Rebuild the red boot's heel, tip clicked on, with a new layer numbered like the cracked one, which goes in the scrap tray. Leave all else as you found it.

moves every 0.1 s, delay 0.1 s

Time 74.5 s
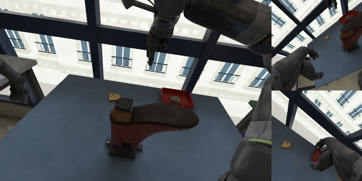C538 R519544366500600500511500599054t515512624i524582626m506581625r490540566l479539559e591513317 L443544294500600500490500400054t515488624i524419626m507419625r490460566l479461559e388515214

L500499499
hold
hold
hold
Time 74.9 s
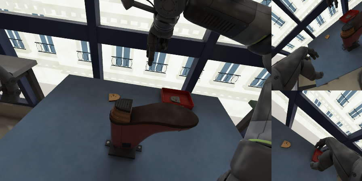C538 R519544366500600500511500599054t515512624i524582626m506581625r490540566l479539559e591513317 L441544293500600500490500400054t515488624i524419626m507419625r490460566l479461559e387515213

hold
hold
hold
hold
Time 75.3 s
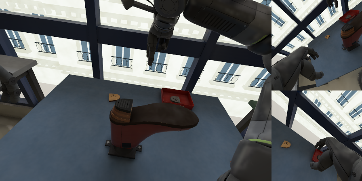C538 R519544366500600500511500599054t515512624i524582626m506581625r490540566l479539559e591513317 L442544293500600500490500400054t515488624i524419626m507419625r490460566l479461559e387515213

hold
hold
